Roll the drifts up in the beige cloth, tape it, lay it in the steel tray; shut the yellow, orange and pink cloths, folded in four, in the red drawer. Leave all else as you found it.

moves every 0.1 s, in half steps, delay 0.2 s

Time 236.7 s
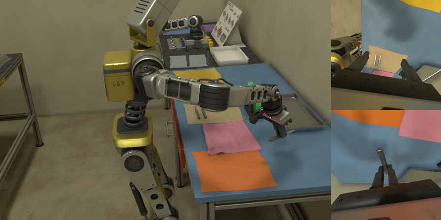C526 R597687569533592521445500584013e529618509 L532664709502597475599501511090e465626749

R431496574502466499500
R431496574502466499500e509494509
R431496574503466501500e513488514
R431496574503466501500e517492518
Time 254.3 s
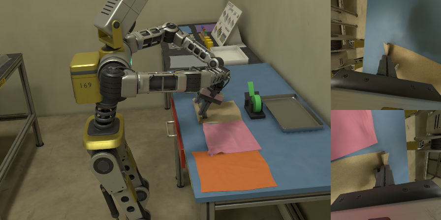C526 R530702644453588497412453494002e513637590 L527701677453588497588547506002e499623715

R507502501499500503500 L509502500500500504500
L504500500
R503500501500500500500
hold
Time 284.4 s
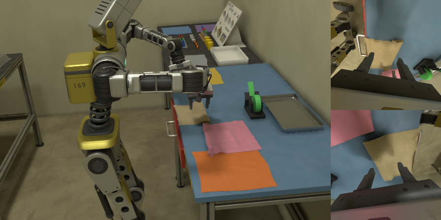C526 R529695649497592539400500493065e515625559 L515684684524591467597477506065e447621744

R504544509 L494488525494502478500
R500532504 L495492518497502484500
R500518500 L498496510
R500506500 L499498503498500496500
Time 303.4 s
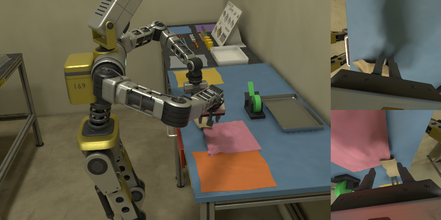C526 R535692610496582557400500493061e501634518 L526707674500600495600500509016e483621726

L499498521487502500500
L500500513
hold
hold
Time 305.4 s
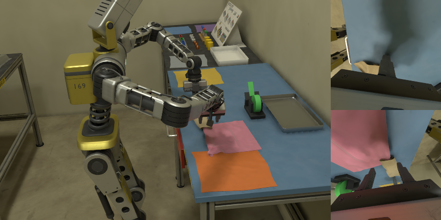C526 R535692610496582557400500493061e500634518 L526706675501599485600500509000e478623730

L502500481
L501500484e509492491
L501500488
hold
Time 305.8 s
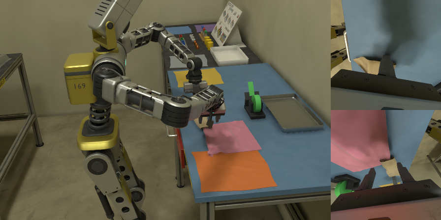C526 R535692610496582557400500493061e500634518 L526706672501599485600500509000e480623729

hold
hold
hold
R504506498500500500497 L501492506500500500510
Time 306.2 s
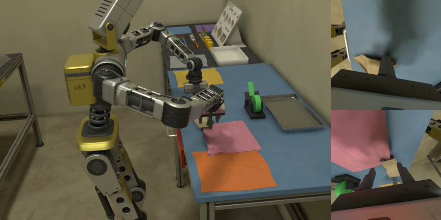C526 R535692610496582557400500493061e500634518 L526706670501599484600500509000e481622727

R507510497498500501495 L498484510500500500513
R511514495496500500500 L493478508
R514516493495500498500 L487476501497502499507
R514518493495500498500 L486474493
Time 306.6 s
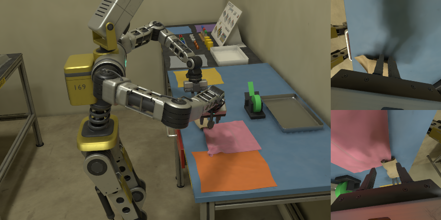C526 R536694609496583556400500493056e501635518 L525703672501599484600500509013e480621729

R514520493494500501495 L480476485498502501504
R515520495494500501500e509498514 L479484479
R515518495494500501500 L480494476
R511514495496500500500 L483500477
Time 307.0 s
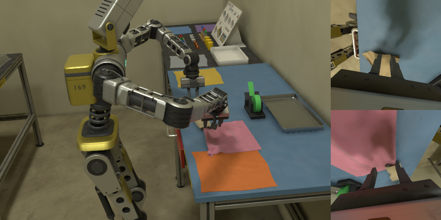C526 R539698608496585553400500493051e502636520 L522699670501599483600500507024e478620730

R507512497497500499500 L488502484
L493500490
R502502499 L498500496500502500503
hold
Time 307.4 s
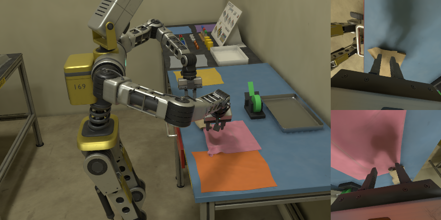C526 R541700607496586550400500493051e503636522 L519699666501599483600500507024e479619730

hold
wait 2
R500504500 L498506501
R500510500 L497512499500500500504
R500516500 L497518499
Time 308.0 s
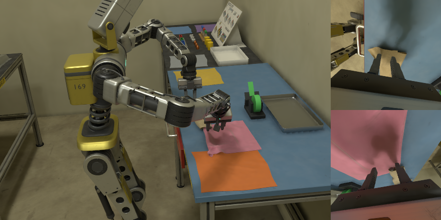C526 R541701607497586550400500493051e503636522 L519699666501599483600500506027e479619729

R500518500 L496522500
R500516500 L496524502
R500514500 L500522500
R500510500 L500518500
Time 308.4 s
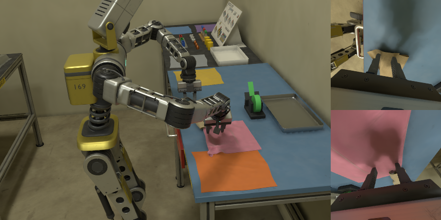C526 R541704607496586550400500493051e503637523 L518703665501599483600500506031e479620729

R500508500 L500512500
L500506500
hold
hold
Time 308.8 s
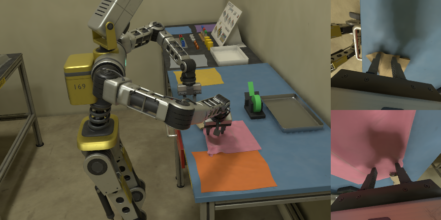C526 R541705607497586550400500493051e503639523 L518706665501599483600500506031e480622729

hold
L500500500500500500492
R500504500498500501497
R500504500498500501509
R500504500499500498500
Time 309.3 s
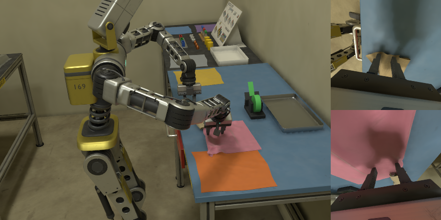C526 R541705607496586550400499493048e503639523 L518706665501599483600500506023e480622729

L502500499500498500494
hold
hold
L500502500
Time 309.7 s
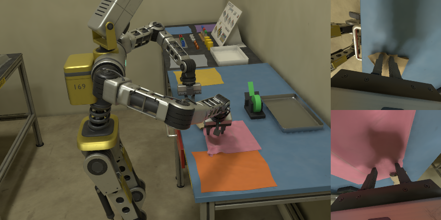C526 R541705607497587550400500493050e503639523 L518706665501599483600500507017e480622729

L500502500498502501494
hold
L501500502500500500500
hold
L500502500500500500497
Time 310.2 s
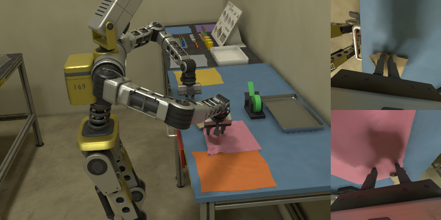C526 R541705607497587550400500493050e503639523 L518706665501598482600500507011e480623729

L500502500500500500497
hold
hold
L500500500500500500495
hold
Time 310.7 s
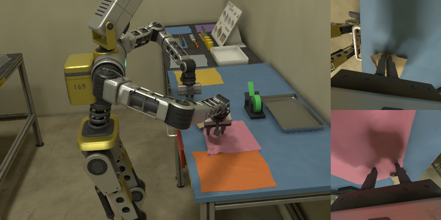C526 R541705607497587550400500493050e503639523 L518706665501598483600500507006e480623729

L500502500
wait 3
L501498506
L501494513
L503494521
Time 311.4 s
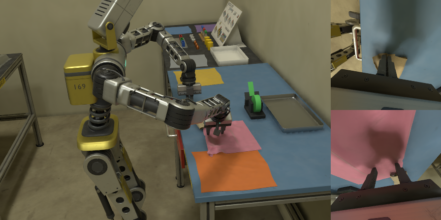C526 R541705607497587550400500493050e503639523 L518706666501598483600500507003e480623729

L504496527
L505498531
L505500529e488494508
L505500529
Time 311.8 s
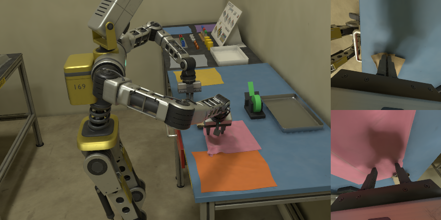C526 R541705607497587550400500493050e503639523 L519705671501598482600500507003e476622732

L505500529
L504500531
L503500530
L504500527
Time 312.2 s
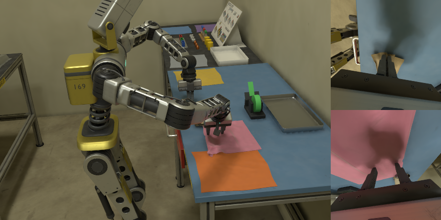C526 R541705607497587550400500493050e503638523 L520705677501598483600500507003e473622734

L505500524
L502500519
L501500513
hold
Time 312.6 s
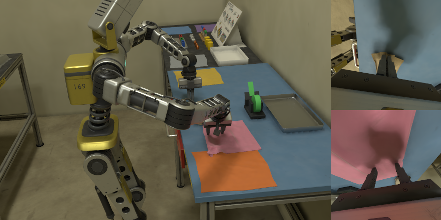C526 R541705607497587550400500493050e503638523 L520705682501598483600500507003e470622736

L501500502
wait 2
R496488502
R492476506500500500503
R483472521497500499500
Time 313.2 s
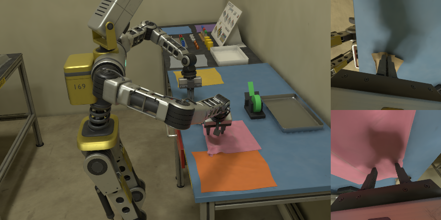C526 R541705607497587550400500493050e503638523 L520705683501598483600500507003e470622736

R475478536493500499503
R470482545491500500500e521476530
R468488546491500500500
R467488548491500500500
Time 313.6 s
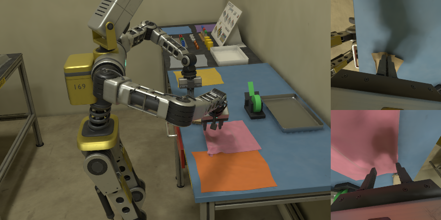C526 R537700613497588547400500493055e506634526 L520705683501598483600500507003e470622736

R467490548491500500504
R470490545491500500500
R474490539493500499500
R479492530496500500500
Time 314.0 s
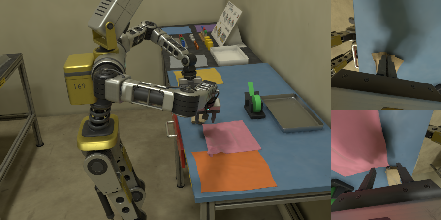C526 R530698623497591541400500493059e510631534 L520705683501598483600500507003e470622736

R486496522496500500500
R493498512
hold
hold
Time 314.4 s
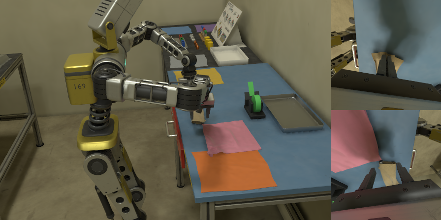C526 R526696628498593538400500493059e511630539 L520705683501598483600500507003e470622736

hold
R497502504496500500497
R492506511493502499492
R488508517491504500500e509490533
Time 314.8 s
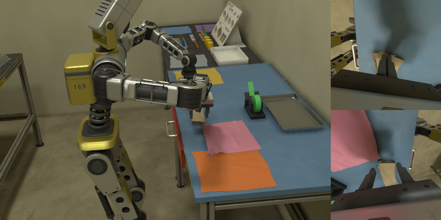C526 R526696629498593536400500493057e512630540 L520705683501598483600500507003e470622736

R487510519487506501493
R485510520487506500500
R482512519487506500494
R485508520487506500500
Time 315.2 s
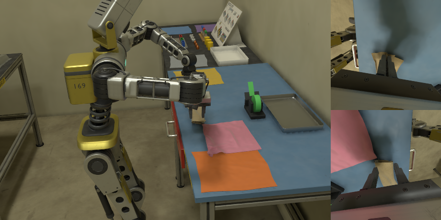C526 R523699633499596528400500497044e514628548 L520705683501598483600500507003e470622736

R487510519487506500500
R487514515488504499500
R492518511491502500500
R496522506
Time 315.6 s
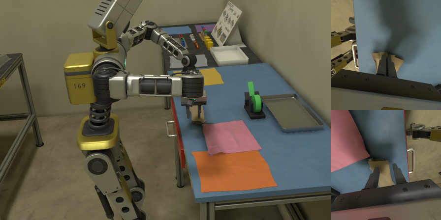C526 R520700636500598520400500501038e515628555 L520705683501598483600500507003e470622736

R499522503500500500497
R498520501
R500514500
R500508500
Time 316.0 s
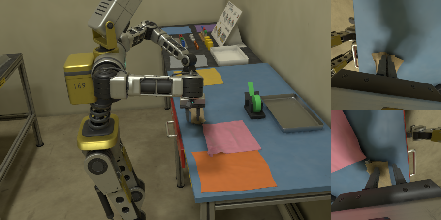C526 R519705637500598518400500501035e515630559 L520705683501598483600500507003e470622736

hold
hold
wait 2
R500502500500500500495
hold
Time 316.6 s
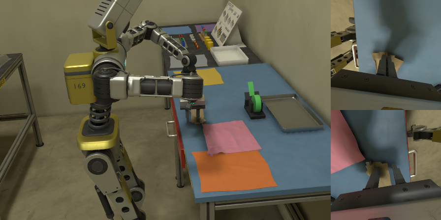C526 R519706637500598518400500501035e514631559 L520705683501598483600500507003e470622736

hold
hold
R500502500498500501494
hold
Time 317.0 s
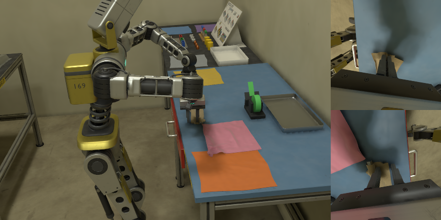C526 R519706638501598518400500501030e514631559 L520705683501598483600500507003e470622736

hold
hold
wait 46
R500502500501500502492
hold
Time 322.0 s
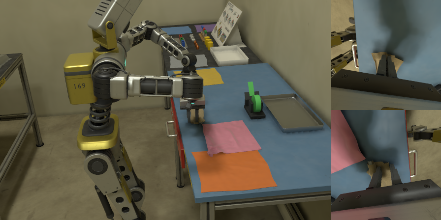C526 R519706638501599517400500501024e514631559 L520705683501598483600500507003e470622736

hold
hold
R500502500500500500495
hold
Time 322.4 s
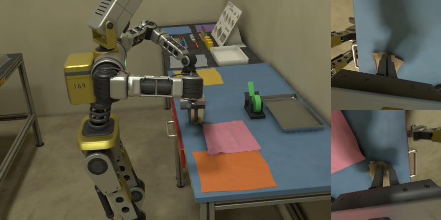C526 R520706638500598517400500501016e514631559 L520705683501598483600500507003e470622736

hold
hold
R500502500500500500497
R502502499500500500504
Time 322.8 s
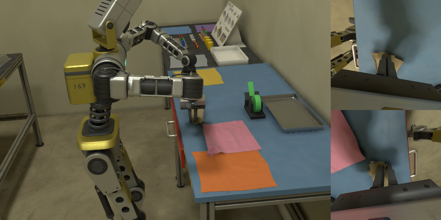C526 R520706638500598517400500501011e514631559 L520705683501598483600500507003e470622736

R502502499500500500490
hold
hold
hold
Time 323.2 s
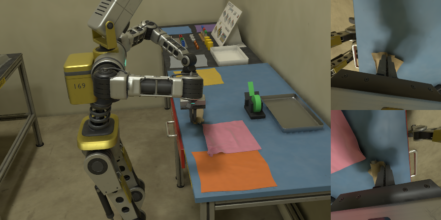C526 R520706638500598518400500501002e514631559 L520705683501598483600500507003e470622736

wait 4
R502496499499500503500 L503494501501500502500
R504488500 L505484502500500504500
R509480500500500504500 L510478502500500504500
R512474501500500504500 L512474501500500504500
R513474500500500504500 L516474501500500504500
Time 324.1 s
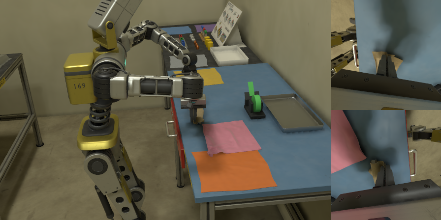C526 R520704638499599517400499501002e515630559 L521703683499598483600502507003e470621735

R516478501500500504500e501488502 L520476504500500504500
R520484504500500504500e501492506 L522482505500500504500
R523488507500500504500e501494511 L526486508500500504500
R526492508 L527492510
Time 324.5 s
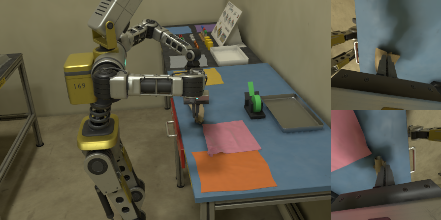C526 R523700638496598517400495501002e515628559 L524698684497598482600505507003e472620734

R528496507499500503500 L528496509499500503500
R528502507499500503500 L528500509500500504500
R528504509500500504500 L528504509
R528506509 L527510510502500504500
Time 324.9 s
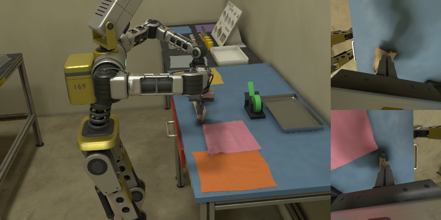C526 R529698640493598517400492501002e515628563 L531696686494598482599508507003e477620731

R527510510499500503500 L526514508e519504484
R526514508499500503500 L524516509499500503500e519506484
R526514508500500504500 L522518510499500503500e517508485
R524516509 L522520510500500504500e518510483
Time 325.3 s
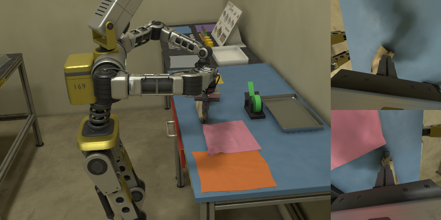C526 R534699641490598517401490501002e514630566 L536698687491598482599510507003e480621729

R521518508499500503500 L521520508
R519516509499500503500 L517520508500500504500
R517514508500500504500 L515518508
R512512507 L510516507501500502500
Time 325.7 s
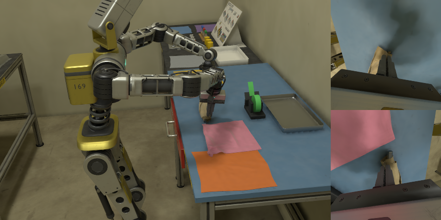C526 R540703643487598516401487501002e513634573 L541702689488598482599513506003e485624724

R509508505 L507510506501500502500
R502508504500500500500
L501504502
hold
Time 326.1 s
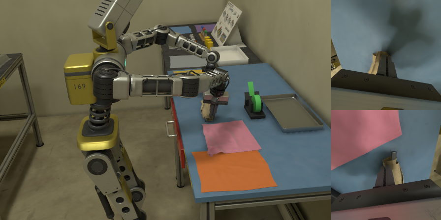C526 R542705645485598516401485501002e512636577 L543705690486597482599515506003e487626722

hold
hold
R500504500500500500510 L501502502500498500510
R500502500498500501512 L501500502501498502511
L501498502
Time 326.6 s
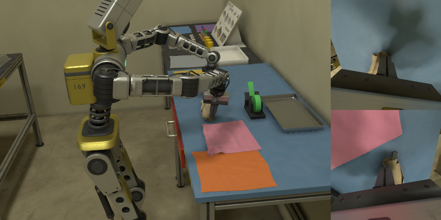C526 R542705645485598517401485501002e512636577 L543705690486597482599515507005e487626722

R498498501500500500500
L499496498
hold
hold
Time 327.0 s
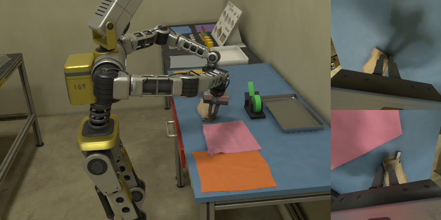C526 R542705645485598516401484501014e512636577 L543705691486597482598516507014e487626722

hold
R504488498 L504488503
R505476496500500500508 L504476505499500498509
R502468490504500498500 L502468504496500495500
R499466483508498494515 L498466501490500493515
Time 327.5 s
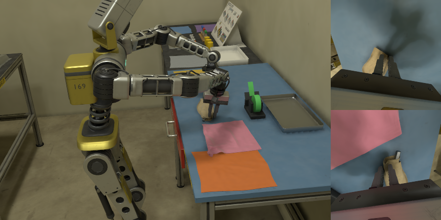C526 R543703645485598516401485501019e512635576 L543703691486597482598516507018e486624723

R493470475514496491500 L494468496485500492500
R486478471519494489515e508484417 L489472496481498487515
R485480467520494486500 L487476495480498485500
R482482466520494486508 L485476496480498485507
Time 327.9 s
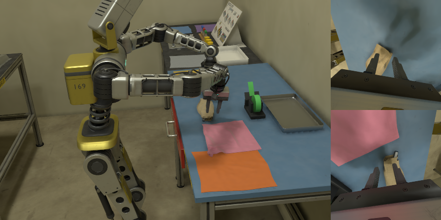C526 R542697641488597521401488499037e514632567 L543697691490596476599512506038e483623726

R485484474517494490500 L489482494483500488500
R489488481513496494500 L492486497487500491500
R496494491505498497500
hold
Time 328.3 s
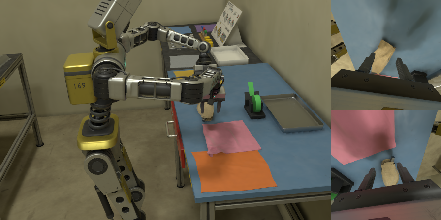C526 R539693634497593536400499493060e513630547 L540691690501592462600501506060e472623734

R500500500
hold
R499502498500500500490 L498500501
R495506498494504501500 L497504508500502500500
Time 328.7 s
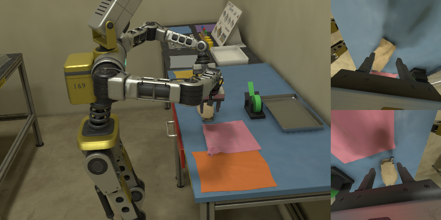C526 R538692633497593537400500493060e513630547 L539691690503591460600500507060e472623735

R491512495487508501475 L494508516500504500496
R487518495482512500500 L490510525502508499500
R485520492478514499483 L488512530502510499497
R482522491476516500500 L488512532503510501500
